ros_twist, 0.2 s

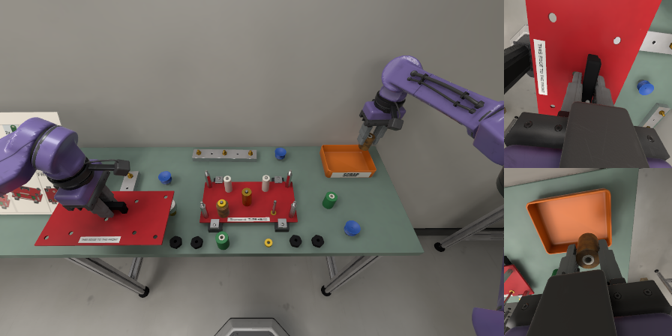R 639 -357 132, -1 0 -100, 4 -100 0, 32. L 392 339 151, 0 0 -100, 100 1 0, 20. Base. Head 0 52. Camera 127 0 637, 62 0 -78, 0 -100 0

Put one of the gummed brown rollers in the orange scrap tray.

right_twist: {linear: {x: -0.001, y: 0.001, z: -0.069}, angular: {x: 0.02, y: 0.00, z: -0.06}}
right_gripper: {position: 0.000}
left_twist: {linear: {x: 0.000, y: 0.000, z: 0.000}, angular: {x: 0.00, y: 0.00, z: 0.00}}
left_gripper: {position: 0.000}
cmd_vel: {linear: {x: 0.000, y: 0.000}, angular: {z: 0.00}}
head: {pan: 0.00, tilt: 0.00}
